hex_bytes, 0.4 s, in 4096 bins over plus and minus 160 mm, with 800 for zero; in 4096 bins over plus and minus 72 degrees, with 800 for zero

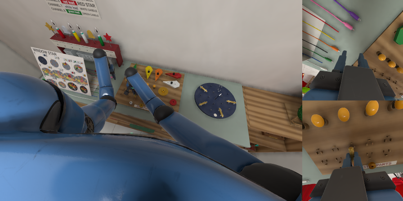R -119 708 425, 0 100 0, 96 0 -27, 12. L -319 679 548, 0 100 0, 99 1 15, 38. Base. Camera 761, 0 89 45, 100 0 0

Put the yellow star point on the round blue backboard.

86DA406267FC7FD85EFF88599E780E82683A800981800800800
